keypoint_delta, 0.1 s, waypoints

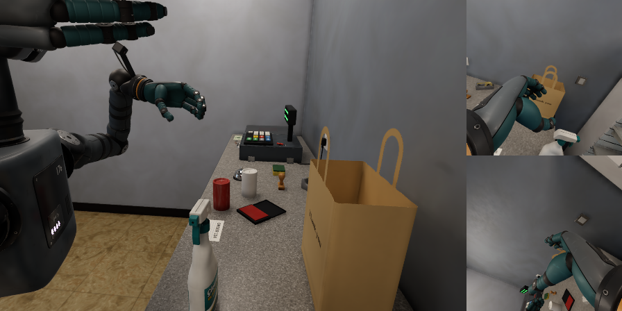R -129 -87 289, 32 -16 94, 95 4 -31, 96, tips 15 -12 123, 21 106 124, 4 106 125, -13 107 122, -28 104 102. L -112 83 607, 46 52 -72, -89 24 -39, 58, tips 15 -11 124, 21 -83 125, 4 -84 125, -12 -84 122, -28 -86 109. Camera 517, 0 30 95, 100 -1 0

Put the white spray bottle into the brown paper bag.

R500500500499500500499500501 L531526461472534523486522500t500501500i500500500m500500500r500500500l500500501
